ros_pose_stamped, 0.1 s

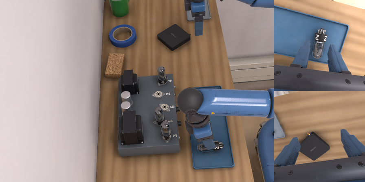R 507 -289 117, 0 0 -100, 0 100 0, 94. L 523 195 67, -26 -2 -97, -4 100 -1, 42. Camera 635 886 1217, 8 -62 -78, -99 2 -11
right_pose: {position: {x: 0.5074, y: -0.2894, z: 0.1172}, orientation: {x: 0.000, y: -1.000, z: 0.000, w: 0.000}}
right_gripper: {position: 0.0940}
left_pose: {position: {x: 0.5227, y: 0.1953, z: 0.0672}, orientation: {x: 0.022, y: -0.991, z: 0.006, w: 0.130}}
left_gripper: {position: 0.0420}

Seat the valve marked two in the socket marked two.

right_pose: {position: {x: 0.5075, y: -0.2893, z: 0.1171}, orientation: {x: 0.000, y: -1.000, z: 0.000, w: 0.000}}
left_pose: {position: {x: 0.5159, y: 0.1949, z: 0.0536}, orientation: {x: 0.018, y: -0.986, z: 0.004, w: 0.167}}
